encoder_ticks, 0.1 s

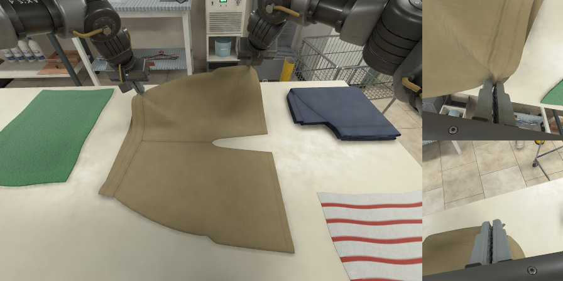R joints 105 17 -101 64 -66 -15 -39, 781 -201 1016, 63 -6 -77, -10 -100 0, 4. L joints 111 15 -118 70 -60 9 142, 724 180 970, 39 -5 -92, 10 99 -1, 4. Torso joints 657. Base. Head -5 48. Camera 129 -7 1351, 67 -6 -74, -9 -100 0
3245,2242,898,2777,1294,1873,1604,4,3314,2220,700,2839,1368,2154,3663,4,657,0,0,2048,1991,2593

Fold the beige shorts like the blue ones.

3275,2269,921,2869,1240,1857,1666,5,3339,2252,721,2917,1347,2129,3697,6,657,0,0,2048,1990,2593
